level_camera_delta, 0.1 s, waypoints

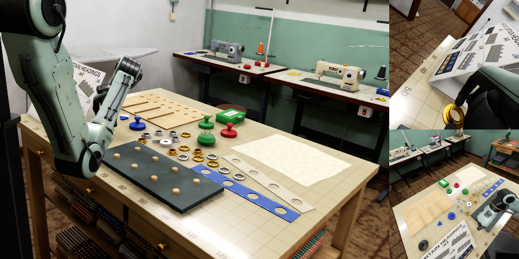R -288 487 1193, 0 100 1, -67 0 74, 22, tips 23 28 129, 23 83 130, 8 54 76, -14 52 68. Base. Camera 595, 3 37 93, 100 -7 0

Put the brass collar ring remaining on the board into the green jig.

R494505490499492500485t499505497i501496499m500499501r500500500 B500500501
